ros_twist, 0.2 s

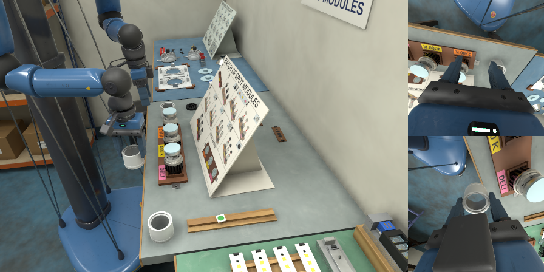R 330 -161 90, 0 0 -100, 96 27 0, 58. L 243 87 138, 7 4 -100, -47 88 0, 61. Base. Camera 798 -732 605, -31 77 -56, 93 35 -4

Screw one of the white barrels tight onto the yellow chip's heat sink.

right_twist: {linear: {x: 0.017, y: 0.042, z: 0.035}, angular: {x: 0.00, y: 0.00, z: 0.48}}
right_gripper: {position: 0.051}
left_twist: {linear: {x: 0.001, y: 0.013, z: 0.058}, angular: {x: 0.00, y: 0.00, z: 0.17}}
left_gripper: {position: 0.074}
cmd_vel: {linear: {x: 0.002, y: -0.001}, angular: {z: 0.00}}
